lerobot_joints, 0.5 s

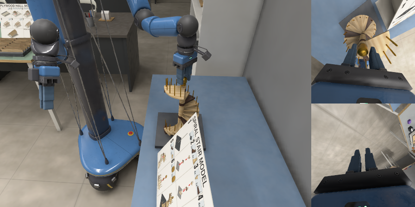R joints 26 -2 133 -16 -105 60, 395 -441 1119, 25 -43 -87, 96 -1 28, 16. L joints -19 34 74 0 -107 -168, 601 39 1053, 1 0 -100, -12 -99 0, 36. Torso joints 830. Base. Camera 994 -616 1544, -50 59 -64, 77 63 -2
{"right_j1.pos": 26.5, "right_j2.pos": -1.7, "right_j3.pos": 133.0, "right_j4.pos": -16.5, "right_j5.pos": -104.9, "right_j6.pos": 60.0, "right_grip.pos": 17, "left_j1.pos": -18.7, "left_j2.pos": 34.2, "left_j3.pos": 73.5, "left_j4.pos": 0.0, "left_j5.pos": -107.2, "left_j6.pos": -168.3, "left_grip.pos": 38, "t1.pos": 830.1, "forward.pos": 0.0, "left.pos": 0.0, "turn_left.pos": 0.0}

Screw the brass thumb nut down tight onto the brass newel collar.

{"right_j1.pos": 26.5, "right_j2.pos": -1.7, "right_j3.pos": 133.0, "right_j4.pos": -16.5, "right_j5.pos": -104.9, "right_j6.pos": 60.0, "right_grip.pos": 17, "left_j1.pos": -18.9, "left_j2.pos": 34.2, "left_j3.pos": 73.5, "left_j4.pos": -0.4, "left_j5.pos": -107.2, "left_j6.pos": -114.3, "left_grip.pos": 38, "t1.pos": 830.0, "forward.pos": 0.1, "left.pos": 0.0, "turn_left.pos": 0.0}
